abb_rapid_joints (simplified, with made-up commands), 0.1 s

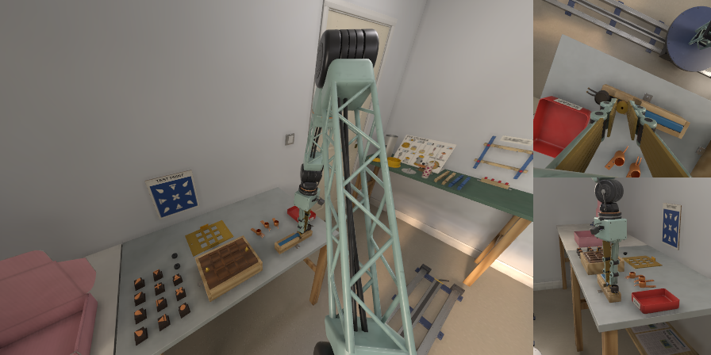R joints 37 40 118 1 22 -54, 563 -407 84, 0 0 -100, -28 96 0, 24. Torso joints 145. Camera 56 161 801, 74 -48 -48, -54 -84 0
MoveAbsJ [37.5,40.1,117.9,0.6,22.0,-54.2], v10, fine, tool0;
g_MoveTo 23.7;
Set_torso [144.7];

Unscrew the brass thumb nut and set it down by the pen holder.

MoveAbsJ [37.5,40.1,117.8,0.5,22.1,-75.2], v10, fine, tool0;
g_MoveTo 21.1;
